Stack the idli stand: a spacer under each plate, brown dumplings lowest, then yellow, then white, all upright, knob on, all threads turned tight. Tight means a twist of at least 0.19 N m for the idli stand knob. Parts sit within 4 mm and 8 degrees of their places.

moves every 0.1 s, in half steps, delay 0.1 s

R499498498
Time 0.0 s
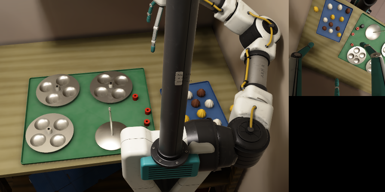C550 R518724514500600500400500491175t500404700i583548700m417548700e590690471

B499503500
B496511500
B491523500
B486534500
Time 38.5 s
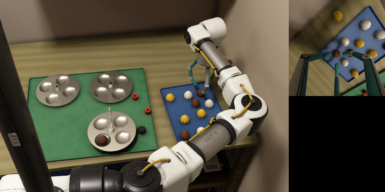C550 R560780499500600500414500449045t500471699i525515699m475514700e571707407

R499504498
R500518498
R500534498t500504500i497498500m503498500
R500542500502500500500t500504499i495497499m506497498
R500538500t500501500i499499500m502499500
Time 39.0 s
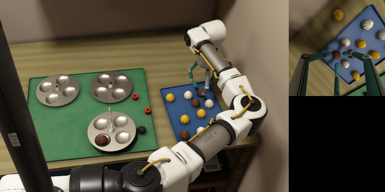C550 R560784499500600500414500449041t500473699i524514699m477513700e571708407

R500530498t500501500i499499500m502499500
R499518498t500505499i495497499m505497499
Rt500500501i499500500m501499500
Rt500499501i501501501m497501501
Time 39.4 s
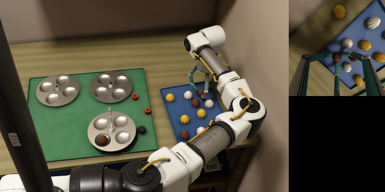C550 R560789499500600500414500449031t500477698i520511698m482510698e571710407

Rm495503501
Rt500505500m499501501
hold
R499496498t500505500m501500500
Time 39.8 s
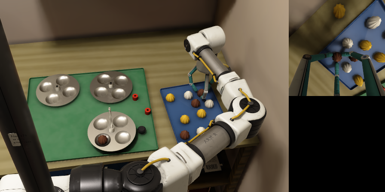C550 R560789499500600500414500449037t500476700i522513700m478513700e571710406

Rt500505500m499500500
Rt500503499i496497499m504497499
Rt500503498i493495498m507496498
Rt500502499
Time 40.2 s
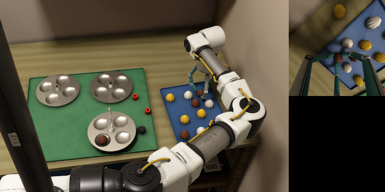C550 R560789499500600500414500449032t500481699i522513700m480511700e571710406

Rt500504499i493496498
Rm505498499
hold
hold
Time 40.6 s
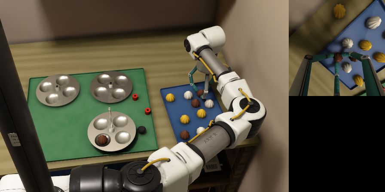C550 R560789499500600500414500449030t500482699i521512699m481511699e571710406

R495474497
R490450498
R471420499500506498500
R449408497500514498500
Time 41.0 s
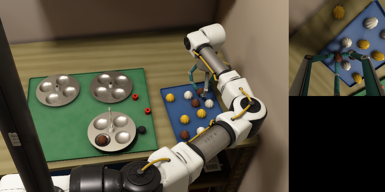C550 R560785499500600500414500449030t500482699i521512699m481511699e571709406

R413416492500520500500e490474514
R385438483500522500500e487482517
R364462474498522500500e485488517
R356478468498518500500
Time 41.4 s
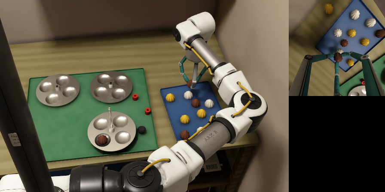C550 R546773498500600501409501459029t500482699i520512699m481511699e570705408

R352488465500516500500
R353494463500514502500
R354498459500512502500
R354498457500512502500e467504533
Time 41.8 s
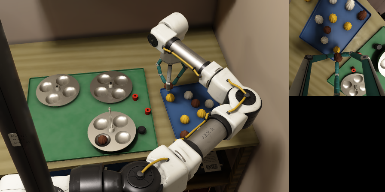C550 R526772494501600501406501466029t500482699i520512699m481511699e567705411

R353498452500510500500
R356494449500510500500
R360490440500508500500
R364486433498508501500i495495498m504499499
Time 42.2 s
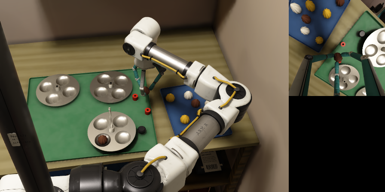C550 R499772486501600501404501473029t500482699i520512699m481510699e562706417

R369480423498508501500e461496531
R375476415500508502500
R386472405
R394476397500504500500
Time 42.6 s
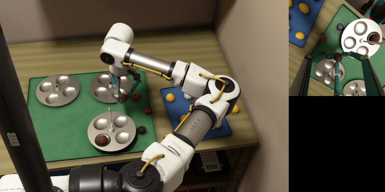C550 R478769473501600500403501477028t500482699i520511699m482511699e555706422

R406500398498504500500i494497499m504498499
R416528409498506501500
R439556431498506501500
R460570455
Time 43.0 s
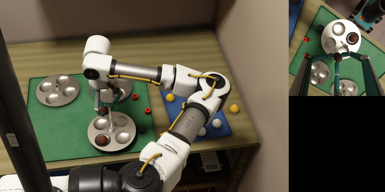C550 R463770458501600500402501480028t500482699i520511699m482510699e549706426

R480568474500504500500e496532499
R491556487
R495534495
hold
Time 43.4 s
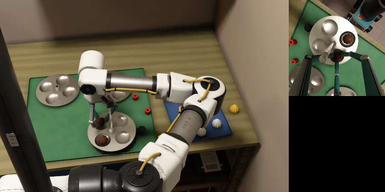C550 R460780454501600500402501482028t500482699i520511699m482510699e547712427

R499504498
hold
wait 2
R502498500
R504498501t500502500i496498499m502498500
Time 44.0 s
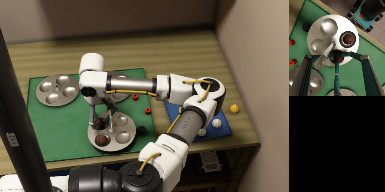C550 R460782454501600500402501482028t500482699i519511699m482510699e547713427

R503498503t500501500i499499500m501499500
R502500500t500499500i501500500m500501500
Rt500499500i501501500m499501500
R500496498t500498500i502501500m498501500
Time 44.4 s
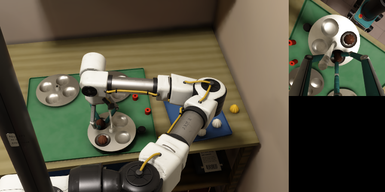C550 R461782454500600500402500482029t500482699i520511700m481510700e547713426

R500476498t500497500i502501500m498502500
R500450498t500498500m499501500
R500418498t500493500i504503500m495503500
R502394499t500493500i503502500m496502500
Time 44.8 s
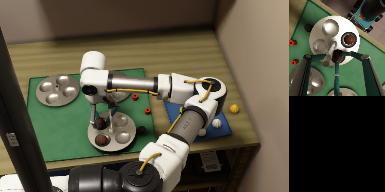C550 R461779454500600500402500482035t500479699i523513700m479512700e548712426

R509376498
R515366498
R528366495e519430488
R545374495e533418475
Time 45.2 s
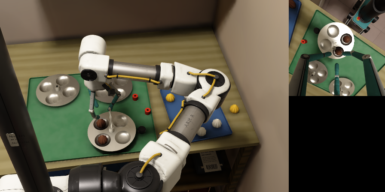C550 R462761454500600501402500482045t500472699i525515700m475514700e548703427

R568404492e556426457
R589442492e572452442
R604492489
R614532492
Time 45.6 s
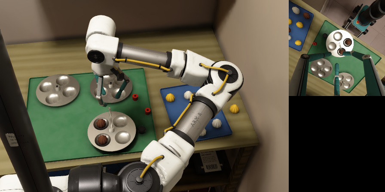C550 R470746454500600501402500482045t500472699i525515700m475514700e555691421

R616560490
R618570489
R617572486
R617572484
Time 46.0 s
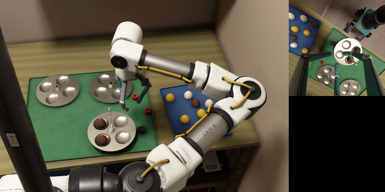C550 R488750453500600500402500482045t500472699i525515700m475514700e569696409

R617570484
R618568482
R618568481500500500500
R619566479
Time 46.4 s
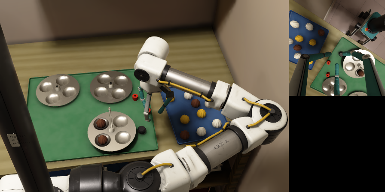C550 R508762451500600500402500482045t500472699i525515700m475514700e581701393

R617564478
R613560479
R594550480
R572538483
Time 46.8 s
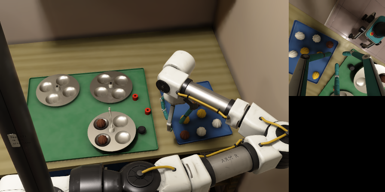C550 R527774448500600500402499482045t500472699i525515700m475514700e588703377

R542522490
hold
hold
R499498498
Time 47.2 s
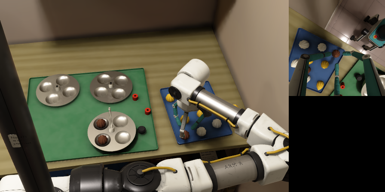C550 R539780446500600500402500482045t500472699i525515700m475514700e591703370

hold
hold
R499512498
R500528498t500502500i497498500m503498500
R502540500i496498499m504498499
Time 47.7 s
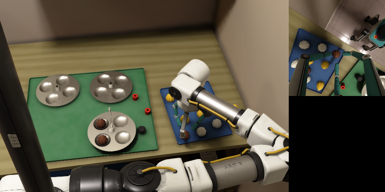C550 R539781446500600500402500482045t500472699i525515700m475514700e591703370

R502542500t500506499i492496498m508496498
R500536498t500501500i499499500m501499500
R499526498t500504499i495497499m505497499
Rt500499501i502501501m497502501
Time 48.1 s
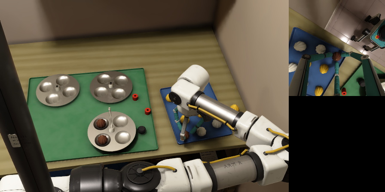C550 R540787446500600500402500482033t500476699i519511698m481511698e590704370

Rm497502501
Rm495503502
Rt500503500i498499500m501499500
Rt500506500i496498500m504497500
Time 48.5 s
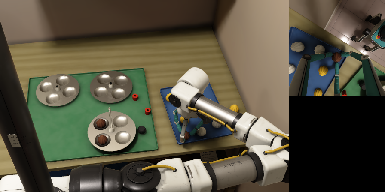C550 R540789446500600500402500482036t500475700i521512699m479512699e590704370

Ri496498500m505497500
Rt500502499i499499499m502499499
Rt500505498i493496498m507496498
Rt500506498m507496497
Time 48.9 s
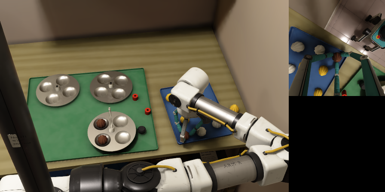C550 R540789446500600500402500482032t500478700i519511700m480512700e590704370

hold
Ri493496498m507496498
hold
hold
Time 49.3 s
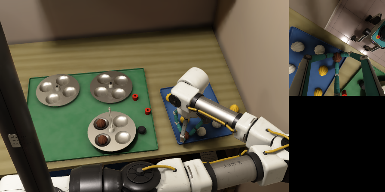C550 R540789446500600500402500482030t500479699i518511699m481511699e590704370

R494478499
R484460498500502500500
R456446495500508500500
R424448489500512500500
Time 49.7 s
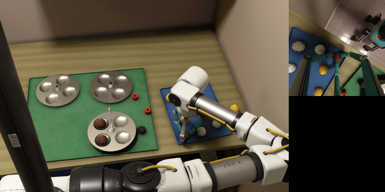C550 R539787446500600500402500482030t500479699i518511699m481511699e590704370

R394458486500518500500
R374468483500522500500e476504568
R365476480498524500500
R360478481500524500500
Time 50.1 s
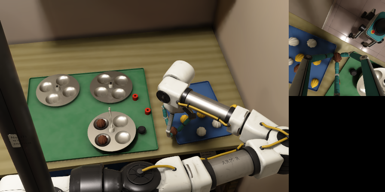C550 R525780444500600500400500491029t500480699i518510699m481511699e588705378

R360480481500524500500
R361480479500524500500
R367482481500522500500
R374486483500520500500
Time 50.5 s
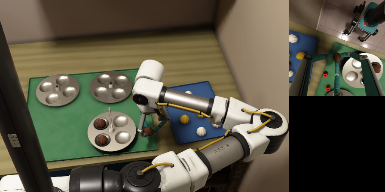C550 R503777441501600500400501504029t500480699i518510699m481511699e580706394

R397502484500518502500e445510571
R419518488500514502500
R449532491
R473534493
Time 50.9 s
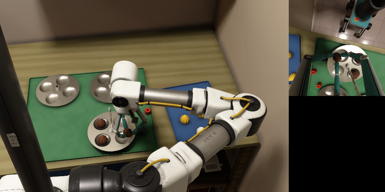C550 R485777439501600500401501515029t500480699i518510699m481511699e570708408

R488524497
R497512497
hold
hold
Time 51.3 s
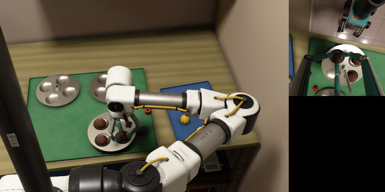C550 R481782439500600500401500516028t500480699i517510699m482511699e568711410

hold
R499500498t500503500i496497499m504497499
Rt500501500i499499500m501499500
Rt500499500i501500500m499500500
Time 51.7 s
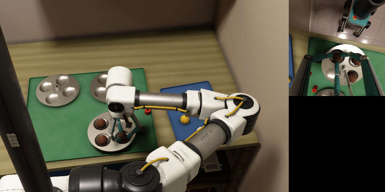C550 R481782439500600500401500516028t500480699i517510699m482511699e568711410

R499496498i501501500m499501500
R499478498500502500500t500498500i502501500m498501500
R502456500t500500499i499500500m501500500
R513428505t500497500i502502500m498501500
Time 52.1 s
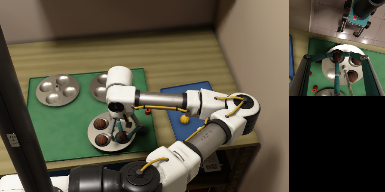C550 R481781439500600500401500517033t500478699i519511699m480512699e568711410

R531414514500504500500t500494500i505503500m496502500
R559422527500506498500i506503500m495502500
R585446540500510500500t500496500
R605480551500512500500m499501500
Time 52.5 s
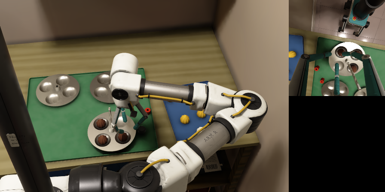C550 R486770441500600500402500519042t500473699i524514699m476514700e571705407

R614508556500514500500
R617526559500514498500e543500437
R616532562500516498500
R615532566500518498500
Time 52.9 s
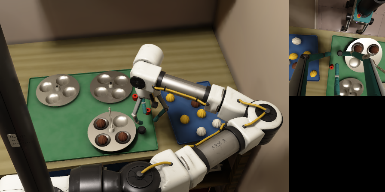C550 R503769450499600500403500526045t500471699i525514699m475515700e578704397

R614530572500520498500
R611526576500522498500
R607522581502522499500
R607518583502524499500
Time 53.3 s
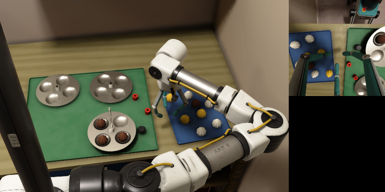C550 R524775463500600499407500537045t500471699i525514699m475515700e581705392

R606516585502524499500
R605516582502524499500e489502518
R600516577502524499500
R586512561500520498500
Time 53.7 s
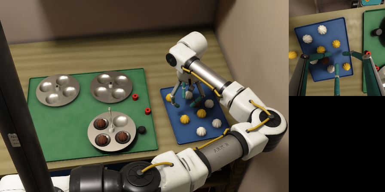C550 R540778475500600499412500548045t500471699i525514699m475515700e581706393

R567510544500516498500
R539506524500510498500
hold
hold
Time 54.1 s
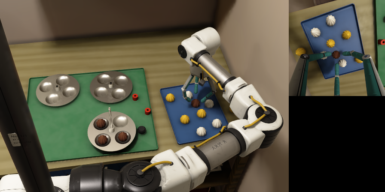C550 R553780485500600499418500557045t500471699i525514699m475515700e579706396

hold
R499496498
hold
R499504498
R498518500
R496534499502500500500m500499500
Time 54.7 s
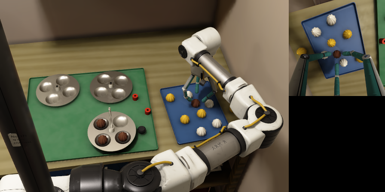C550 R553780485500600500418500557045t500471699i525514699m475515700e579706396

R496542499t500504499i494497498m506496498
R499538498t500502500i498499500m502499500
R499528498i498499500m502499500
R499518498t500504499i495497499m505497499
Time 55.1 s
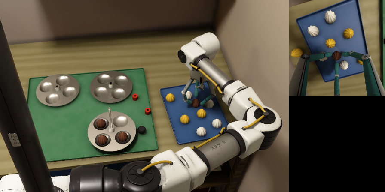C550 R553787485500600500418500557038t500474699i521513698m479512698e579708396

Rt500500501i500500501m501500500
Rt500504499i496497499m505497499
Rt500500501i502501501m497502501
Rt500504500i497498500m502499501
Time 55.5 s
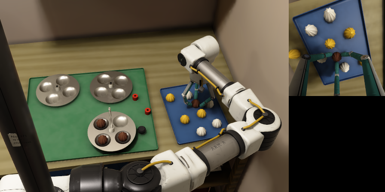C550 R553789485500600500418500557032t500476699i519511699m482511698e579709396

Ri501501501m498501501
Rt500501500i499500500m500499500
Rt500503499i494497498m505497498
Rt500504499i493495498m507496498
Rt500505498
Rt500505499
hold
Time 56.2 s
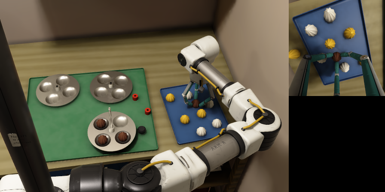C550 R553789485500600500418500557030t500478699i518511699m482510699e579709396

hold
R493480496
R484462492
R457448483500502500500
R429448472
